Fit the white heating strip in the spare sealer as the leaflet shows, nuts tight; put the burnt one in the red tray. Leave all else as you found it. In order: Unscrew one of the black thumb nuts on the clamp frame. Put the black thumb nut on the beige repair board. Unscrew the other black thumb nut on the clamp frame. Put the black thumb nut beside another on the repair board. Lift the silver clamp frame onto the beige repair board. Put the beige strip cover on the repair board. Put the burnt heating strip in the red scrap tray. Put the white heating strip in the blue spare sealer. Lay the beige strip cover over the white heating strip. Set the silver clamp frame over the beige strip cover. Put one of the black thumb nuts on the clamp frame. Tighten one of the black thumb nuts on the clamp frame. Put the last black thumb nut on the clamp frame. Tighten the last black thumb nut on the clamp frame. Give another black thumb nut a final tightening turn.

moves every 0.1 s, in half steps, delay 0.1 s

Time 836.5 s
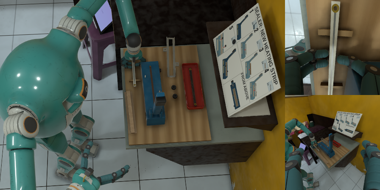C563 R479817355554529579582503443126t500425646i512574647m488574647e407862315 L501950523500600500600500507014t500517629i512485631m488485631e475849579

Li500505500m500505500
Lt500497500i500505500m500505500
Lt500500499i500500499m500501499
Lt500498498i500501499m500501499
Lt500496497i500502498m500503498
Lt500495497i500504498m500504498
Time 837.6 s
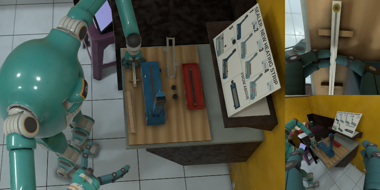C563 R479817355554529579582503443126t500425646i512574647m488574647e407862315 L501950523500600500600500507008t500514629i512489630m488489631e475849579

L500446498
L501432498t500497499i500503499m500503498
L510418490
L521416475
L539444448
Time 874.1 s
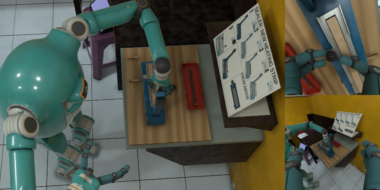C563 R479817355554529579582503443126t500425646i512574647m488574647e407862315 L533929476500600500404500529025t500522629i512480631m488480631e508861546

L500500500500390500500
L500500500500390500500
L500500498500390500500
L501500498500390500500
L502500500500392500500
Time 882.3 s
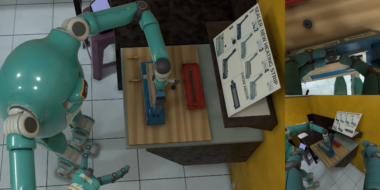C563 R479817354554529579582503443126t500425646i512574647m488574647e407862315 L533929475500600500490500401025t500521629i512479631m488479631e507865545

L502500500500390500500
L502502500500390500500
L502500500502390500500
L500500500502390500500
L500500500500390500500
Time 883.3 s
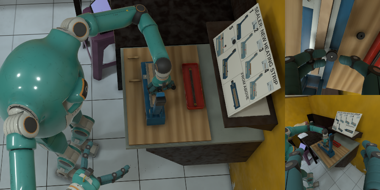C563 R479817354554529579582503443126t500425646i512574647m488574647e407862315 L534929476500600500592500539025t500521629i512479631m488479631e505871545

L498502500500390500500
L498502500500392500500
L498500500500390500500
L498502500500398500500
L500500500500438500500
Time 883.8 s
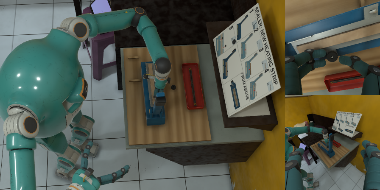C563 R479817355554529579582503443126t500425646i512574647m488574647e407862315 L533930476500600500514500599025t500521629i512479631m488479631e504876545

L500500500500476500500
hold
hold
L500504502500498500500t500495500i500505499m500505499
L500504502500496500500t500494500i500506499m500506499e502494501
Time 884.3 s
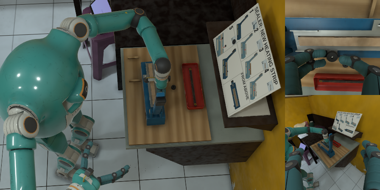C563 R479817354554529579582503443126t500425646i512574647m488574647e407862315 L533930476500600500494500600025t500521629i512479631m488479631e504877545

hold
L500500500500506500500i500505500m500505500
L500500500500546500500t500501499i500501499m500501499
L500502500500588502500t500498498i500503498m500503498
L500502500500606502500t500495496i500505496m500505496
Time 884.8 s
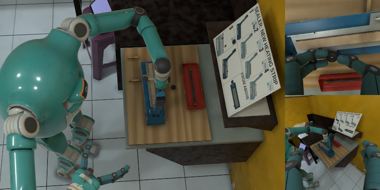C563 R479817354554529579582503443126t500425646i512574647m488574647e407862315 L533930476500600500517500599017t500518629i512483631m488484631e504876545

L502500500500610500500t500494497i500506497m500506497
L502500500500612500500t500493497
L502500500500612500500
L502500500500612500500
L501500498500612500500i500507497m500507497
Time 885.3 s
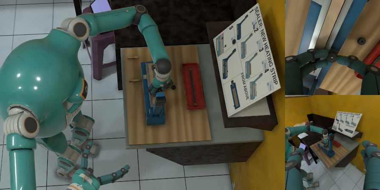C563 R479817354554529579582503443126t500425646i512574647m488574647e407862315 L534930476500600500593500536016t500517628i512484630m488484630e506872545

L500500498498610500500
L500500498498610500500
L500500498500610500500
L500500498500612500500
L500500498498612500500
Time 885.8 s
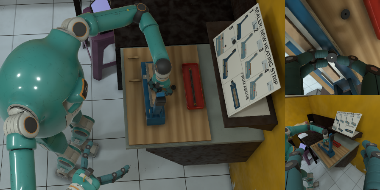C563 R479817355554529579582503443126t500425646i512574647m488574647e407862315 L534930475500600500578501438016t500517628i512484631m488484631e507869545

L500500498498612500500
L498500499500612500500
L498500499500610500500
L498500499498610500500
L498500499498610500500
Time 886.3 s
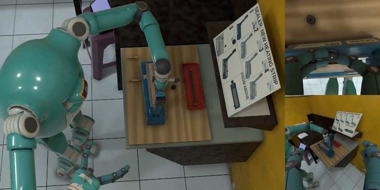C563 R479817355554529579582503443126t500425646i512574647m488574647e407862315 L533930475500600500485500401016t500517629i512483631m488484631e507866545

L498500499500612500500
L498500499500612500500
L498500500498610500500
L498500500498610500500
L498500500500610500500
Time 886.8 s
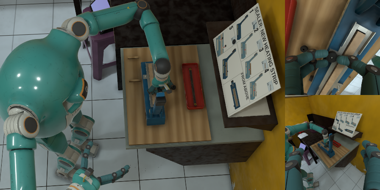C563 R479817355554529579582503443126t500425646i512574647m488574647e407862315 L533930475500600500407500463016t500517629i512483631m488484631e507863545

L498500500500612500500e504484499
L498500500500612500500
L498500500500612500500
L498500500500610502500
L498500500500602502500
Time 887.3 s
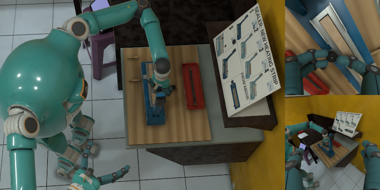C563 R479817355554529579582503443126t500425646i512574647m488574647e407862315 L533930476500600500422500562016t500517629i512483631m488484631e508860546

L498500500500564500500
L498500500500524500500
hold
hold
L498500500500496500500t500496498i500505497m500506497
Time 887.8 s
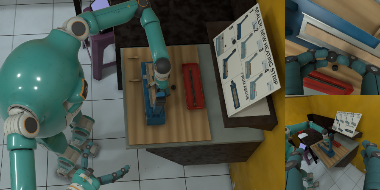C563 R479817354554529579582503443126t500425646i512574647m488574647e407862315 L533930476500600500452500588016t500517629i512484631m488484631e508860545

Lt500499499i500502499m500502499
Lt500501500i500499500m500499500
L498496500500500500500t500502500i500498500m500498500
L500484502500498500500t500504500i500496500m500496500
L506470507500488500500t500505500i500495500m500495500
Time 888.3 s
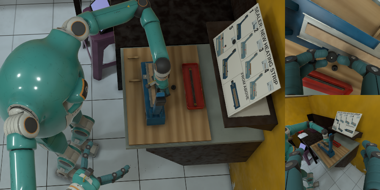C563 R479817354554529579582503443126t500425646i512574647m488574647e407862315 L533930476500600500451500587019t500518629i512482631m488482631e508859546

L515474513500462500500
L522488517502436500500t500502501
L525498521502422501500t500501501
L526498523500420500500
L528498524500420500500
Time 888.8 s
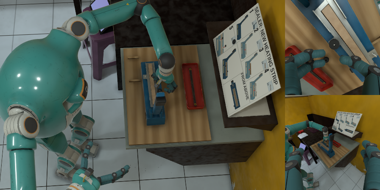C563 R479817354554529579582503443126t500425646i512574647m488574647e407862315 L538925480500600500415499553028t500523629i512478631m488478631e507857547

L528500524500420500500
L526502523500420500500
L523504521500420500500
L523508519502420500500
L522510517501420498500e498498500
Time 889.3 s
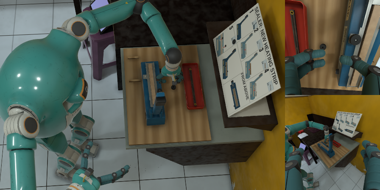C563 R479817355554529579582503443126t500425646i512574647m488574647e407862315 L545926487499600500402499479028t500523629i512478631m488478631e506858549

L520514516500420498500
L516514515500420500500
L511522512500420500500
L512522509502420500500
L510526508500420500500
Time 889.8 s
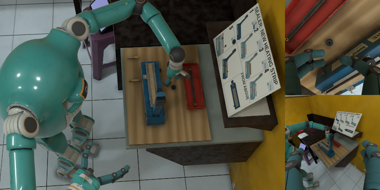C563 R479817354554529579582503443126t500425646i512574647m488574647e407862315 L550930491500600500444500417028t500523629i512478631m488478631e505859550

L508530506500420500500
L505534505500420500500
L505534503501420498500
L505534505501422498500
L505532505500426500500
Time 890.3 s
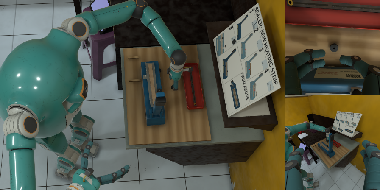C563 R479817354554529579582503443126t500425646i512574647m488574647e407862315 L552939492500600500516500401028t500523629i512478631m488478631e505864549

L505524503500442500500
L502518501500462500500
L500508502500480500500
L500502500
hold
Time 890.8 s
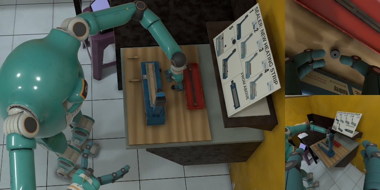C563 R479817354554529579582503443126t500425646i512574647m488574647e407862315 L552944493500600500553500415028t500523629i512478631m488478631e505868548

hold
L500512492
L501522485
L502526489
L501522496
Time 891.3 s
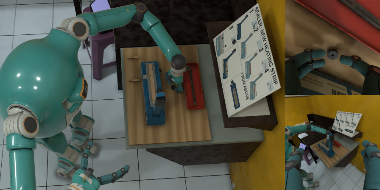C563 R479817354554529579582503443126t500425646i512574647m488574647e407862315 L553947491500600500552500415028t500523629i512478631m488478631e505869546

L500514498
L500506500
hold
hold
Lt500495500i500505500m500505500
Lt500494500
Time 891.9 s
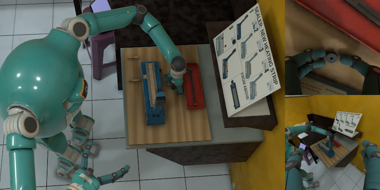C563 R479817354554529579582503443126t500425646i512574647m488574647e407862315 L553950491500600500552500415028t500523629i512478631m488478631e505871545

Li500505500m500506500
Lt500497500i500505500m500506500
Lt500503500i500503500m500506500
Lt500500499i500502499m500502499
Lt500496497i500503498m500503497
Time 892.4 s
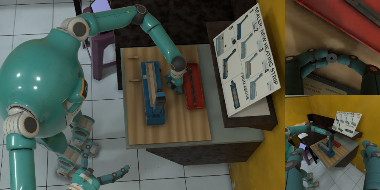C563 R479817355554529579582503443126t500425646i512574647m488574647e407862315 L553950491500600500552500415018t500519630i512484631m488484632e505871545

L500500500t500492496i500505497m500503497
L500496500500496500500t500494497i500504498m500503498
L496484501500482500500t500493498i500506498m500505498
L494468501500466500500t500494498
L492448502500444500500
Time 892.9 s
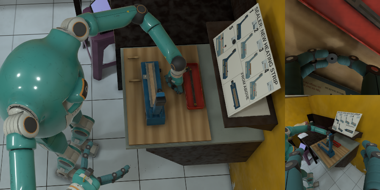C563 R479817354554529579582503443126t500425646i512574647m488574647e407862315 L552948491500600500557500418016t500518629i512484631m488484631e505871546

L488436503500426500500i500506497m500506497
L488428503500420500500t500494497i500507497
L486428501500418500500t500493497m500507497
L482432502500416502500e497464515
L477440505500416502500
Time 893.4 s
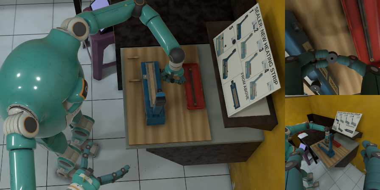C563 R479817355554529579582503443126t500425646i512574647m488574647e407862315 L549931491501600500595499470016t500517629i512484631m488484631e504863551

L467452508502418501500
L459464507500418500500
L448476508500416500500
L439486510500416502500
L433494511500418502500
